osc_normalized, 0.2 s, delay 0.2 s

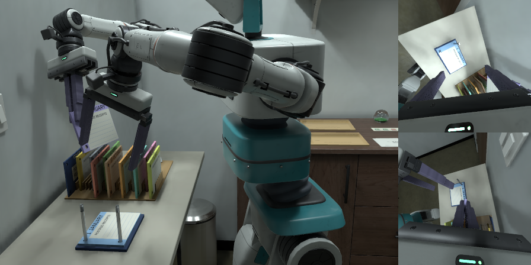R 517 -5 252, -4 49 -87, 81 -49 -32, 5. L 438 121 201, 27 -24 -93, 80 -48 35, 122. Base. Camera 360 1019 505, -14 -95 -29, -99 15 -3

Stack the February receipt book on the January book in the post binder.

[-0.041, 0.229, 0.065, 0.124, 0.188, -0.196, 1.00, -0.030, -0.024, 0.171, -0.144, -0.210, -0.192, -0.91, 0.000, 0.000, 0.000]
